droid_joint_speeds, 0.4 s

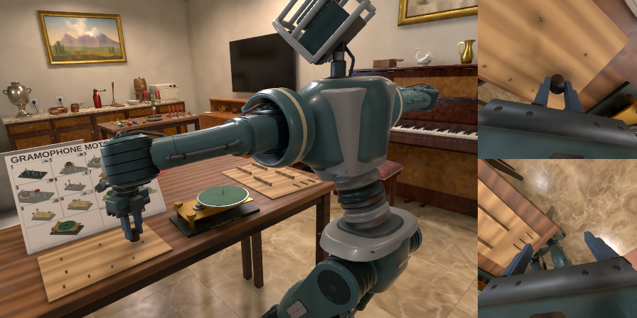R joints 110 99 -97 136 -83 101 -106, 267 -370 974, -1 0 -100, -57 -82 0, 101. L joints 86 88 -101 105 86 -76 37, 362 473 849, 0 0 -100, 34 -94 0, 26. Torso joints 362. Base. Camera -441 705 1272, 76 -59 -28, -63 -78 -6

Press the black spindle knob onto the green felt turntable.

[0.03, 0.00, -0.03, 0.00, -0.01, 0.00, 0.00, 0.09, 0.13, -0.15, 0.12, 0.53, 0.01, -0.27, 0.39, 1.00, 0.003, 0.000, 0.000, 0.000]
